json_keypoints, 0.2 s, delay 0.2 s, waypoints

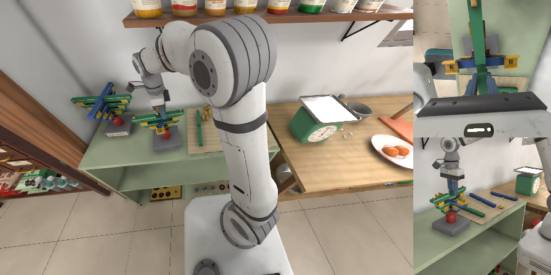R 490 284 185, 1 -1 -100, 99 13 1, 19. Base. Camera -1 142 610, 62 -7 -78, -11 -99 0
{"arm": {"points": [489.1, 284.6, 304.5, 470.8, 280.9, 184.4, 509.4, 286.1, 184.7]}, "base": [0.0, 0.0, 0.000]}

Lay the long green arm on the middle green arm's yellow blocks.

{"arm": {"points": [489.2, 284.6, 296.5, 480.2, 282.2, 176.5, 500.0, 284.9, 176.6]}, "base": [-0.6, 0.0, 0.000]}
